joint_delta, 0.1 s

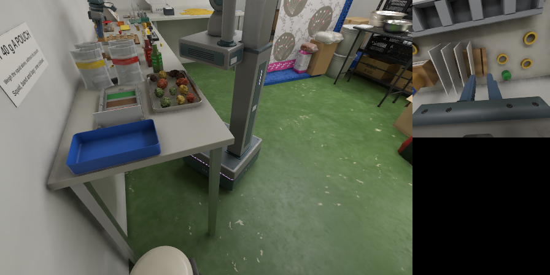R joints -21 59 18 62 -14 52 -17, 662 357 959, 10 14 -99, -81 59 0, 21. Torso joints 601. Base. Camera -574 931 1236, 46 -59 -66, -78 -62 0

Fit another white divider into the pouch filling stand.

R510539500439499521475500
